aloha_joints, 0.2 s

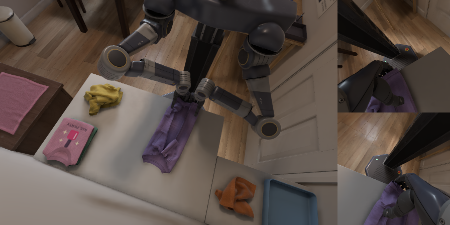R joints 4 93 -122 119 88 -54 -60, 220 -35 815, 42 -6 -91, -90 13 -42, 75, tips 15 2 125, 21 91 126, 4 91 125, -12 90 122, -27 91 108. L joints 35 59 -111 127 64 -90 -75, 215 92 813, 42 5 -91, 90 12 42, 75, tips 15 -1 125, 21 -92 126, 4 -91 125, -13 -91 122, -28 -92 108. Torso joints 547. Base. Camera 657 34 1615, -41 -9 -91, -37 92 7
[0.606, 1.027, -1.942, 2.220, 1.124, -1.578, -1.302, 0.78, 0.015, -0.001, 0.125, 0.021, -0.092, 0.126, 0.004, -0.091, 0.125, -0.013, -0.091, 0.122, -0.028, -0.092, 0.108, 0.061, 1.630, -2.135, 2.082, 1.531, -0.937, -1.045, 0.78, 0.015, 0.002, 0.125, 0.021, 0.091, 0.126, 0.004, 0.091, 0.125, -0.012, 0.090, 0.122, -0.027, 0.091, 0.108, 0.547, 0.000, 0.000, 0.000]

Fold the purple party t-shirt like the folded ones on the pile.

[0.600, 1.029, -1.933, 2.226, 1.130, -1.587, -1.293, 0.66, 0.015, -0.008, 0.125, 0.021, -0.085, 0.126, 0.004, -0.086, 0.125, -0.013, -0.087, 0.122, -0.028, -0.084, 0.109, 0.057, 1.630, -2.132, 2.084, 1.530, -0.941, -1.036, 0.62, 0.015, 0.011, 0.124, 0.021, 0.084, 0.126, 0.004, 0.082, 0.125, -0.012, 0.086, 0.122, -0.027, 0.083, 0.109, 0.547, 0.000, 0.000, 0.000]
